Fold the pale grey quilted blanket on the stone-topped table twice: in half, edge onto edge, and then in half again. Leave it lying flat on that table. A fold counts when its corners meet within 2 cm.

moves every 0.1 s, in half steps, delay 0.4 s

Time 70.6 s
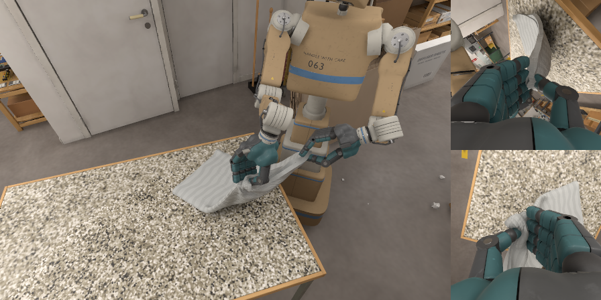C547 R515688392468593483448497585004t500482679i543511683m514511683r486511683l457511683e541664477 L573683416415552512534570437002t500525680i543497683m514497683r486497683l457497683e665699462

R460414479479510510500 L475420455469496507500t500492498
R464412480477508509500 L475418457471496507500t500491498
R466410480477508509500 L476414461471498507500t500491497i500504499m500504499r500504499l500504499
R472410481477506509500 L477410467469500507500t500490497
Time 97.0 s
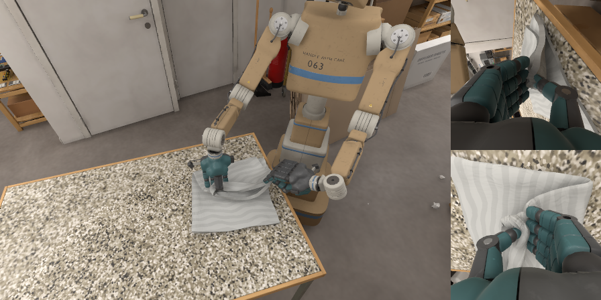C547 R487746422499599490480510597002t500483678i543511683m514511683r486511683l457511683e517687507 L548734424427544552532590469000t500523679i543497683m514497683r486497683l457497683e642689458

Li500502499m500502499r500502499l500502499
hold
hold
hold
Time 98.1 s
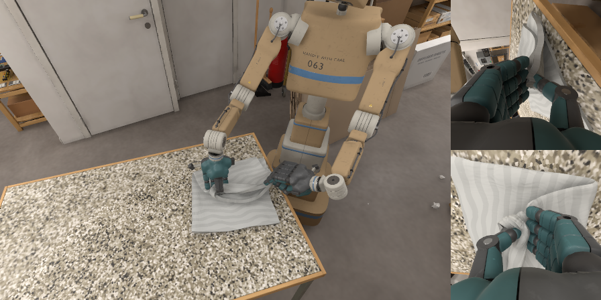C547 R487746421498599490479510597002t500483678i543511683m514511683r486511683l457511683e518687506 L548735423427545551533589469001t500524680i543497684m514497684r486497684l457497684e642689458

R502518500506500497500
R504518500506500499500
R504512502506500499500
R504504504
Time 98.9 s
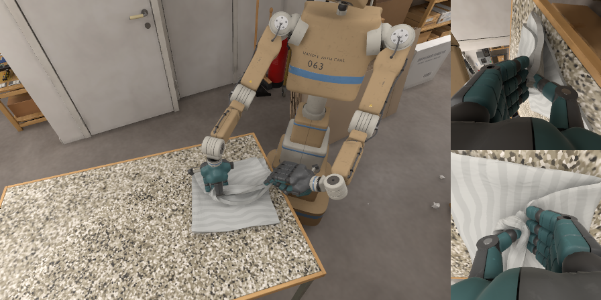C547 R487751421501600496479504598002t500483678i543511683m514511683r486511683l457511683e518683501 L548735423427545551533589469001t500524680i543497684m514497684r486497684l457497684e642689458

L504498504
R504498502
L504498504
R504498504 L504498504
R505498513 L503498508
R506498523502502500500 L504498517
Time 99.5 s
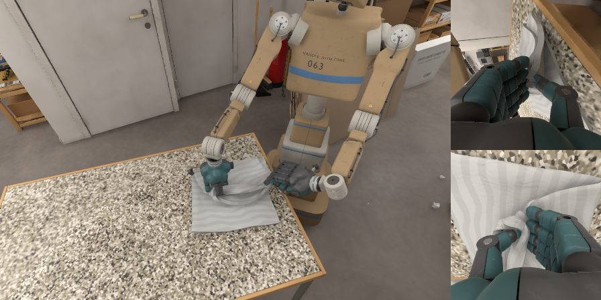C547 R487751421501600496479504598002t500483678i543511683m514511683r486511683l457511683e518683501 L548735423427545551533589469001t500524680i543497684m514497684r486497684l457497684e642689458

R506498535504502500500 L505498527
R507498545504500500500 L506496533
R506498551504500500500 L506498537
R506498551504500500500 L506498537
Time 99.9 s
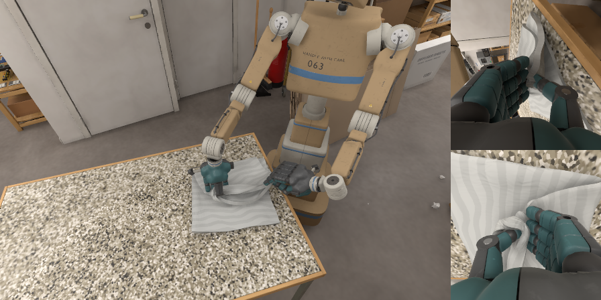C547 R487752423501600496480504598002t500483678i543511683m514511683r486511683l457511683e518685503 L548736424427545551533589469001t500524680i543497684m514497684r486497684l457497684e642690460

R507500547504500500500 L504498535
R506500541506500501500 L505500529
R505498531 L504500521
R504498519 L504498515
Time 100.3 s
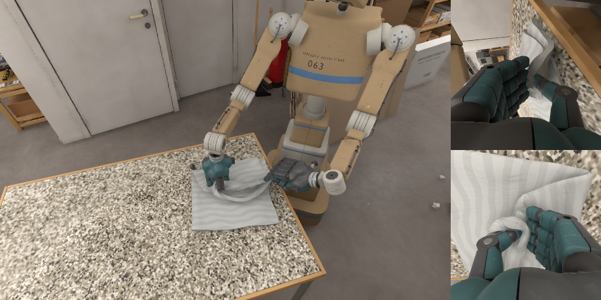C547 R488752432500600498480502598002t500483678i543511683m514511683r486511683l457511683e518691512 L549736431427545551533589469001t500524680i543497684m514497684r486497684l457497684e644697467

R505498511
hold
hold
R502498502
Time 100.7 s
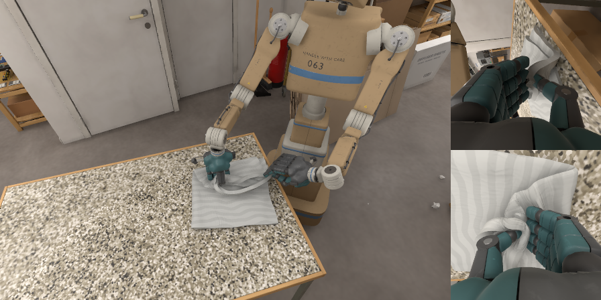C547 R489752439500600501480499598002t500483678i543511683m514511683r486511683l457511683e518694517 L549736436427545551533589469001t500524680i543497684m514497684r486497684l457497684e644700472

hold
hold
hold
hold
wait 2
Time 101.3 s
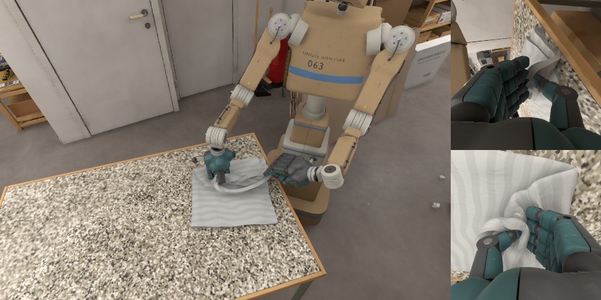C547 R489752440500600501480499598002t500483678i543511683m514511683r486511683l457511683e518694517 L549736436427545551533589469001t500524680i543497684m514497684r486497684l457497684e644700472

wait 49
R502498504t500503499i500499499m500499499r500499499l500499499
R501498506t500495501i500507500m500507500r500507500l500507500
R501496508t500486502i500516501m500516501r500516501l500516501
Rt500483502i500517500m500517500r500517500l500517500
R501498506t500483501i500517500m500515500r500514500l500517500
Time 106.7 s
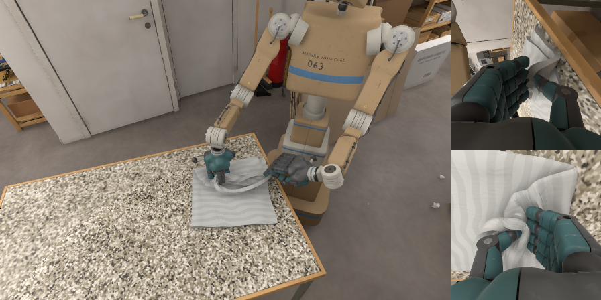C547 R489752440500600501480499598002t500483678i543511683m514511683r486511683l457511683e518694517 L549736436427545551533589469001t500524680i543497684m514497684r486497684l457497684e644700472

R501498506t500486501i500513500r500509500l500513500
R501498506t500488501i500511500r500507500l500510500
R501498506t500491501m500503501r500503501l500508501
R501496506t500496500i500505500l500504500
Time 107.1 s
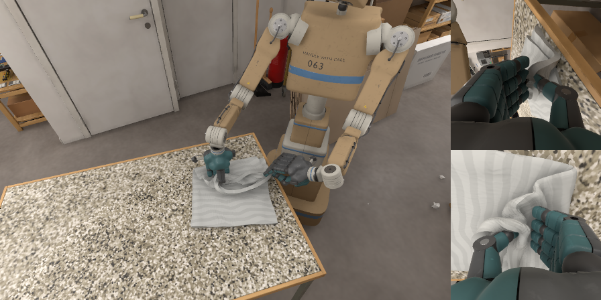C547 R489752441500600501480499598030t500471680i543527683m514527683r486527683l457527683e517694518 L549736436427545551533589469001t500524680i543497684m514497684r486497684l457497684e644700472

R501496508t500505499i500499500m500498500r500498500l500499500
Rt500510499i500497500m500497500r500496500l500497500
R501498506t500512498i500496500m500496500l500496500
hold
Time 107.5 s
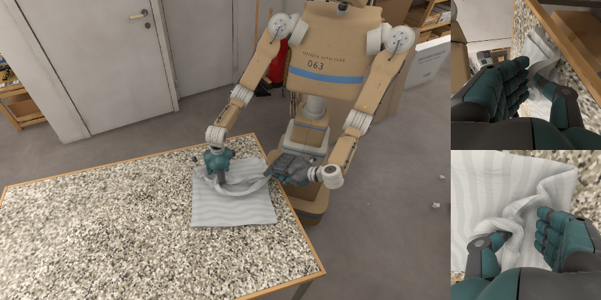C547 R489752441500600501480499598047t500461680i543533683m514533683r486533683l457533683e517695519 L549736436427545551533589469001t500524680i543497684m514497684r486497684l457497684e644700472

Ri500497500m500497500r500497500l500497500
Rt500503500
Rt500500501
hold
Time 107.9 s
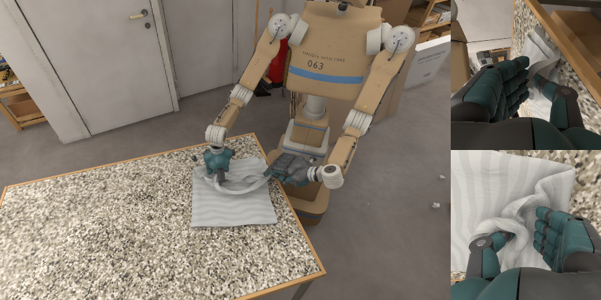C547 R489752443500600501480499598034t500470679i543530683m514530683r486530683l457530683e517695520 L549736436427545551533589469001t500524680i543497684m514497684r486497684l457497684e644700472

hold
hold
Rt500499500
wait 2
R502494500508502503500
R500492500514504504500
R494492497516504504500t500499501
R488494499516502504500
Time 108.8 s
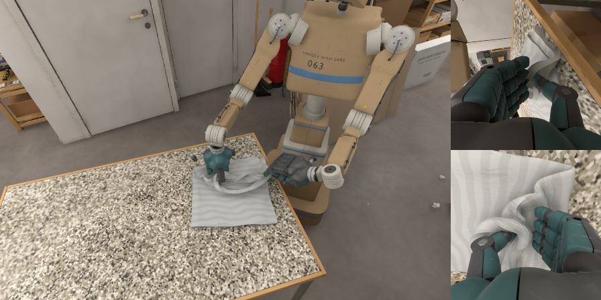C547 R489752442500600501480499598031t500471679i543528683m514528683r486528683l457528683e517695519 L549736436427545551533589469001t500524680i543497684m514497684r486497684l457497684e644700472

R482492500512502503500
R478494502508502501500
R473494503
R473494503
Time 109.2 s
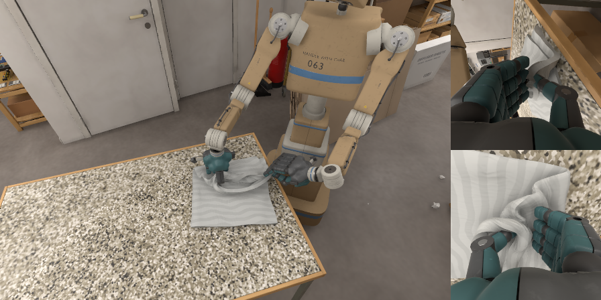C547 R487752442498599511482489598032t500470680i543527683m514527683r486527683l457527683e518692514 L549736436427545551533589469001t500524680i543497684m514497684r486497684l457497684e644700472

R475496503
R478496502
R482496502 Lt500496499
R486498502 Lt500495499i500503499m500503499r500503499l500503499
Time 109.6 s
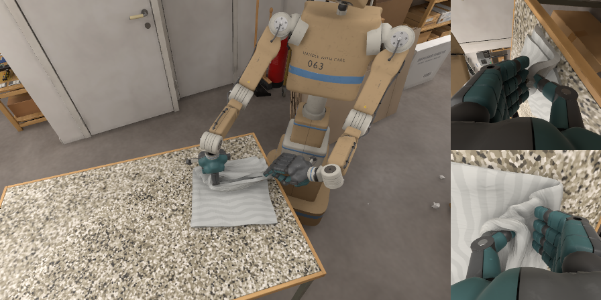C547 R481751442498599516483484597032t500469680i543527683m514527683r486527683l457527683e515686508 L549736436427545551533589469001t500524680i543497684m514497684r486497684l457497684e644700472

R490498503 Lt500493497
Lt500492497i500504498m500504498r500504498l500504498
Lt500491497
Lt500491497r500505498
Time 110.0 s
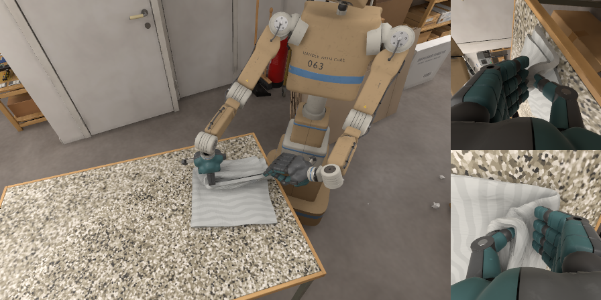C547 R477752441498599516483484597032t500469680i543527683m514527683r486527683l457527683e514684507 L549736436427545551533589469002t500524680i543497684m514497684r486497684l457497684e644700472

Li500504498m500504498l500504498
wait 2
R500496504t500503499i500499500m500499500r500499500l500499500
R502496500t500506498i500498500m500498500r500498500l500498500
R502496498t500509498i500497500m500497500r500497500l500497500
R504496496t500508498
R504496498i500497500m500497500r500497500l500497500
R504496498t500506499i500497500m500497500r500497500l500497500
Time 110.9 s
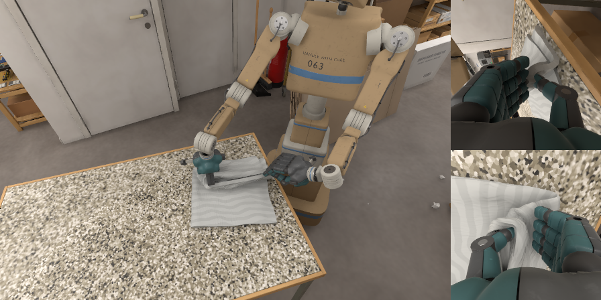C547 R477751441498599516483484597032t500470680i543527683m514527683r486527683l457527683e514684506 L549736437427545551533589469001t500524680i543497683m514497683r486497684l457497683e644699472

R502496498
R502496496t500505499i500497499m500497499r500497499l500497499
R504496496
R504496496i500497500m500497500r500497500l500497500
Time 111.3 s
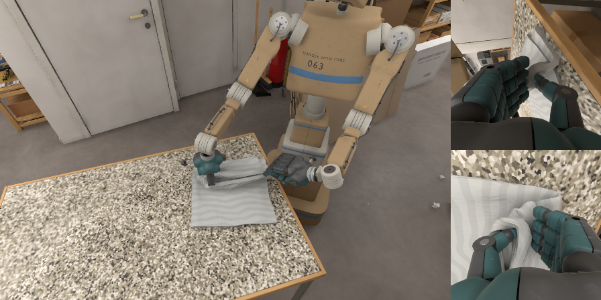C547 R478751440498599516483484597023t500476679i543525683m514525683r486525683l457525683e514683506 L549736436427545551533589469001t500524680i543497683m514497683r486497684l457497683e644700472

Rt500503499
Ri500498500m500498500r500498500l500498500
Rt500503500i500498500m500498500r500498500l500498500 Lr500504498
hold
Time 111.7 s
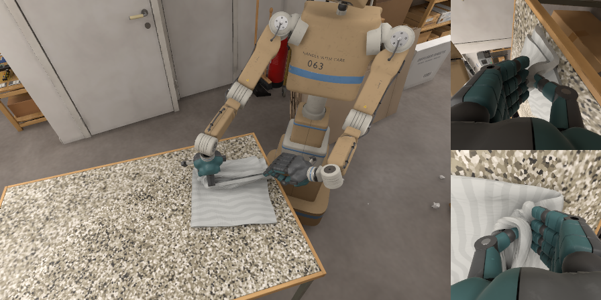C547 R478751439498599516483484597016t500480678i543521682m514521682r486521682l457521682e515682504 L549736436427545551533589469001t500524680i543497683m514497683r486497683l457497683e644700472

Rt500503500i500498500m500498500r500498500l500498500
hold
Rt500503500i500498500m500498500r500498500l500498500
hold
Rt500503500i500498500m500498500r500498500l500498500
R500492502498500502500i500498500m500498500r500498500l500498500 L504496500
R498482500498500504500t500503499i500498499m500498499r500498499l500498499 L500490500496500502500
R498472498497502506500t500503499i500497499m500497499r500497499l500497499 L498480500494500503500
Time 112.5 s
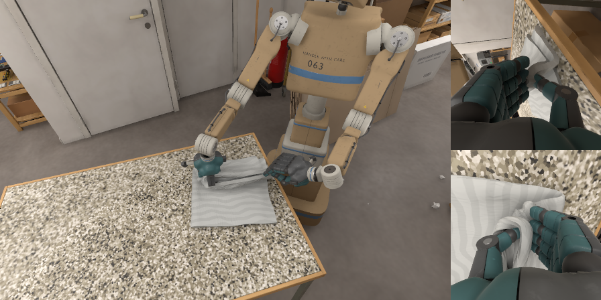C547 R478751438498599516483484597008t500484678i543518683m514518683r486518683l457518683e515682504 L549736436427545551533589469001t500524680i543497683m514497683r486497683l457497683e644700472

R500456496496502504500 L500472500491502505500
R504442496496500504500t500503499i500498500m500498500r500498500l500498500 L504464500489504507500
R505430491495498506500 L508456501487506509500
R508424485493498507500 L508450499485506508500t500493498i500503499m500503499r500503499l500503499
R508422479489500509500 L508448497485506508500t500497499i500502499m500502499r500502499l500502499
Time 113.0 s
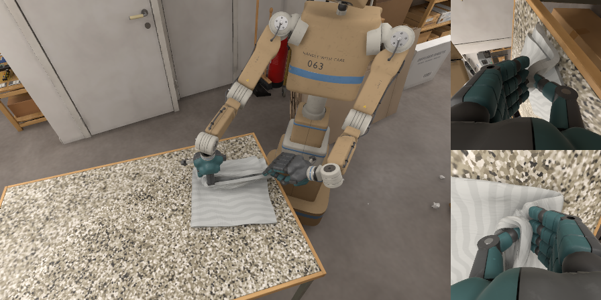C547 R477747438496599515484485598005t500485678i543516682m514516682r486516682l457516682e514683505 L548734436426545550531589466001t500524680i543497683m514497683r486497683l457497683e643700473

R511428475487500509500 L508452497485504508500
R511440475487498509500 L507460495487502509500
R511452477489498507500 L506468497489502507500
R508466483494498503500 L506476497492502503500
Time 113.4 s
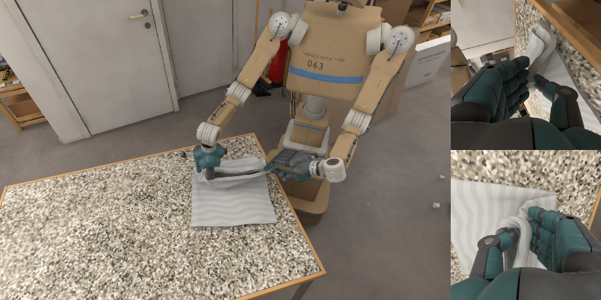C547 R478733435491599509484489598004t500485678i543515683m514515683r486515683l457515683e513682506 L549725435425546548525586456001t500524680i543497683m514497683r486497683l457497683e644700473

R505476489496498504500t500503500 L504482498496502504500
R504486496496500502500 L502490500498500502500
R504494500i500498500m500498500r500498500l500498500
Rt500503499
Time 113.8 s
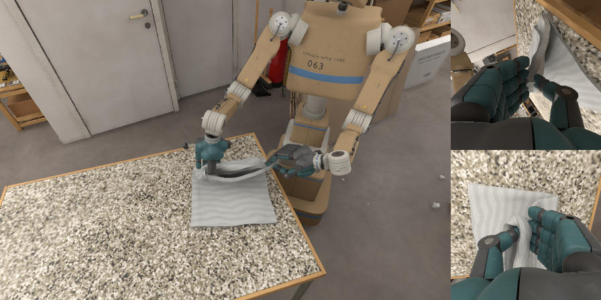C547 R480722429485599500483497599004t500486678i543515683m514515683r486515683l457515683e513681504 L550718434424547545520583447001t500524680i543497683m514497683r486497683l457497683e644701474

Rt500504499
Ri500497499m500497499r500497499l500497499
hold
L504496500
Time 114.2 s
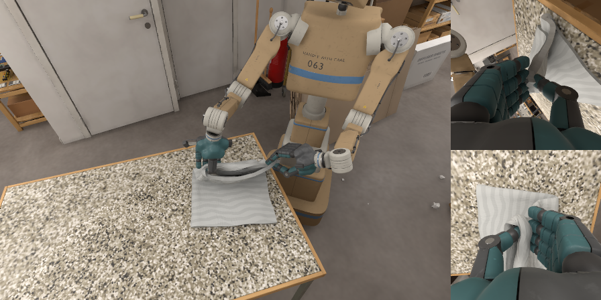C547 R480720428485599498483499599003t500486678i543515683m514515683r486515683l457515683e513681504 L550716434424547545519582446001t500524680i543497683m514497683r486497683l457497683e644701474

hold
L504496500
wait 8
R498482498498500502500 L498480500498500504500
R493466493494498503500 L494464495493500505500
R494448485490496503500 L495446489489502505500
R498438478488496503500 L502436482487502505500
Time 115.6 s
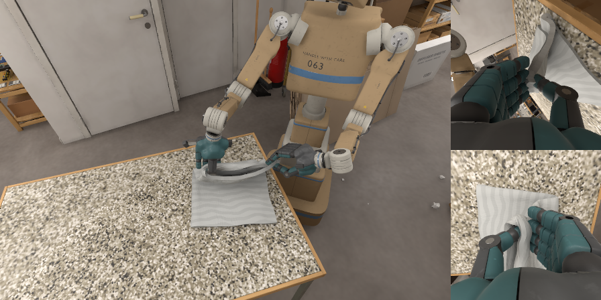C547 R480720428485599498483499599002t500486678i543514683m514514683r486514683l457514683e513681504 L550716433424547545519582446001t500524680i543497683m514497683r486497683l457497683e645701473

R504424466485496504500 L507424471483500506500
R507416456485494506500 L510416463479500506500
R508414451485496506500 L511414457477498506500
R508416447485498508500 L511414455477496506500
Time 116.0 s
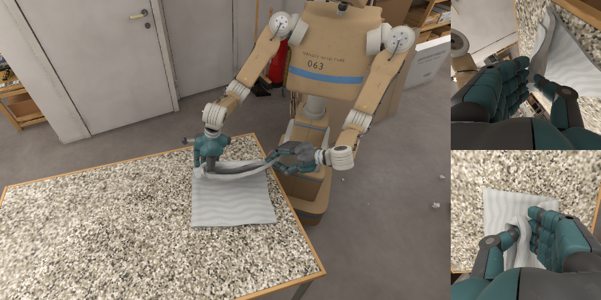C547 R478712425483598493481504598002t500486678i543514683m514514683r486514683l457514683e510678504 L549708431423547543516579441001t500524680i543497683m514497683r486497683l457497683e644698470

R508418447485498510500 L511416455477494506500
R510420447485498510500 L511416455475492505500
R512418447487498511500 L513416453475492505500t500495499
R512416445487500513500 L513416453475492505500t500496499
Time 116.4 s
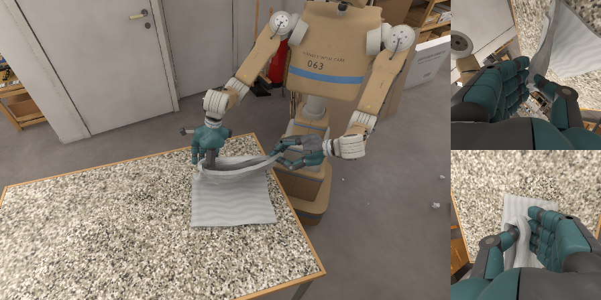C547 R479695415479596481478514597002t500486678i543514683m514514683r486514683l457514683e510670497 L550691422420550534514570430001t500524680i543497683m514497683r486497683l457497683e645693461

R514418445487500513500 L513416455475492505500t500495499
R512418449487500513500 L511414455477492507500t500494498i500503499m500503499r500503499l500503499
R512414451484498514500 L511412457477492507500t500492498
R513414455484498514500 L512414461477492507500t500492497
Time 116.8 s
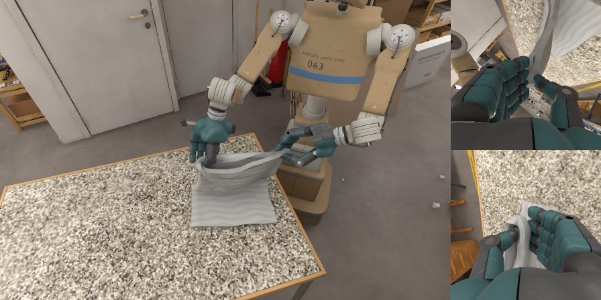C547 R480678402472592472475522594002t500486678i543514683m514514683r486514683l457514683e514661488 L552673411417553520516556419001t500525680i543497683m514497683r486497683l457497683e647685452

R513412457486500515500 L512412463477492507500t500491497i500504498m500504498r500504498l500504498
R511410459486500517500 L510410465477492507500t500491497
R512408463484500516500 L510408469477494507500
R510408467484500516500 L511408473477494507500
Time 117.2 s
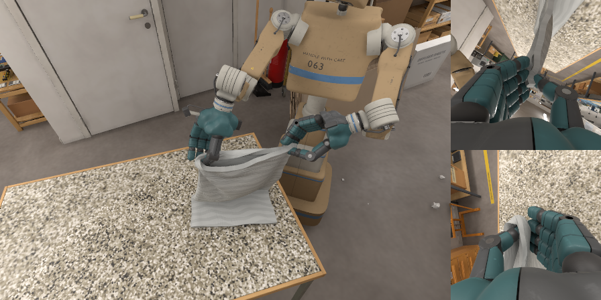C547 R482661390464585462472529592002t500486678i543514683m514514683r486514683l457514683e518651481 L553655401414551507518542411001t500524680i543497683m514497683r486497683l457497683e649676443

R509406471484500514500 L509406477477494507500
R511406477484500514500 L508406481479494508500
R508410485486500515500 L508412487481496508500
R507418491489500513500 L507420493483496508500
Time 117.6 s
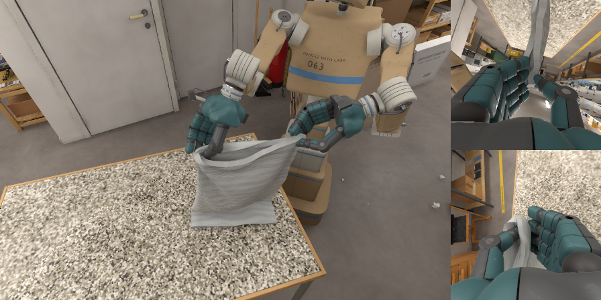C547 R484642380455577454469535588002t500486678i543514683m514514683r486514683l457514683e523641475 L555636393412547494521527406000t500524680i543498683m514498683r486498683l457498683e651665436

R504432496491500511500 L506434497485496508500
R502446500493502509500 L504446500489498507500
R502462502495502506500 L504462502491500505500
R502474504496500504500 L504474502
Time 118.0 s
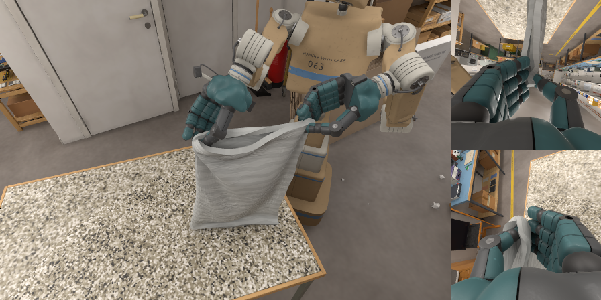C547 R486622375448567447465540585002t500486678i543514683m514514683r486514683l457514683e526631472 L556617388410541485523514404000t500524680i543498683m514498683r486498683l457498683e651655432

R502486504 L504486502
hold
hold
hold
